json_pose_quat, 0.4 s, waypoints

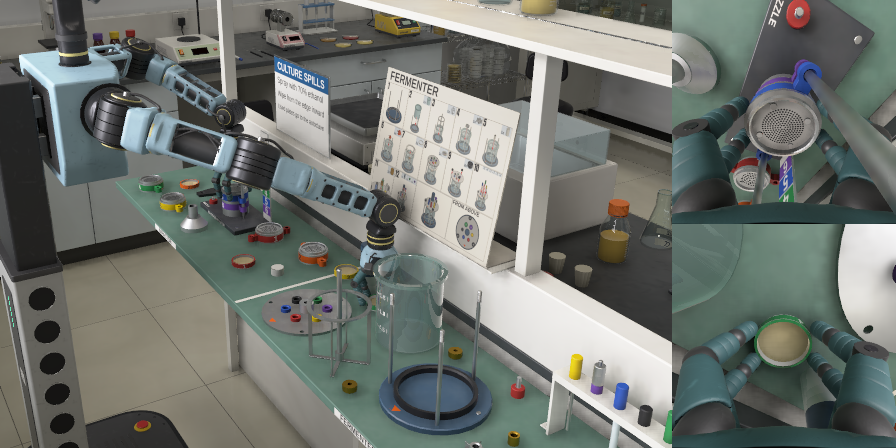R 548 -458 18, 0 0 -100, -64 77 0, 49, tips 19 -33 131, 19 33 131, -19 33 131, -19 -33 131. L 484 175 79, 0 0 -100, 91 42 0, 63, tips 19 39 131, 19 -41 131, -19 -41 131, -19 39 131. Base. Camera -368 -1811 925, 47 79 -41, 86 -51 0
{"right": {"position": [0.548, -0.458, 0.018], "rotation": [0.001, 0.340, -0.940, 0.001], "gripper": 0.049, "thumb": [0.019, -0.033, 0.131], "index": [0.019, 0.033, 0.131], "middle": [-0.019, 0.033, 0.131], "ring": [-0.019, -0.033, 0.131]}, "left": {"position": [0.484, 0.175, 0.079], "rotation": [0.000, 0.537, 0.844, 0.001], "gripper": 0.063, "thumb": [0.019, 0.039, 0.131], "index": [0.019, -0.041, 0.131], "middle": [-0.019, -0.041, 0.131], "ring": [-0.019, 0.039, 0.131]}, "base": [0.000, 0.000, 0.000]}

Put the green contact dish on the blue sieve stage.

{"right": {"gripper": 0.030, "thumb": [0.019, -0.028, 0.130], "index": [0.019, 0.028, 0.130], "middle": [-0.019, 0.028, 0.130], "ring": [-0.019, -0.028, 0.130]}, "left": {"position": [0.484, 0.175, 0.116], "gripper": 0.079, "thumb": [0.019, 0.047, 0.131], "index": [0.019, -0.048, 0.131], "middle": [-0.019, -0.047, 0.131], "ring": [-0.019, 0.048, 0.131]}}
